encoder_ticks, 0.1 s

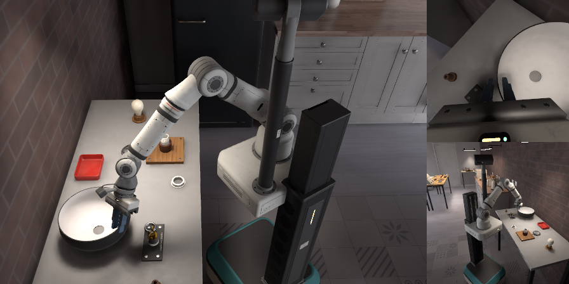R joints -86 43 94 38 25 127, 51 665 113, -23 39 -89, 95 31 -11, 19. Torso joints 568. Base. Camera -765 840 1191, 62 -42 -67, -54 -84 2
1071,2533,3122,2479,2329,3496,19,568,0,0,2048

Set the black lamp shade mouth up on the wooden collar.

1069,2541,3119,2484,2325,3491,19,568,0,0,2048
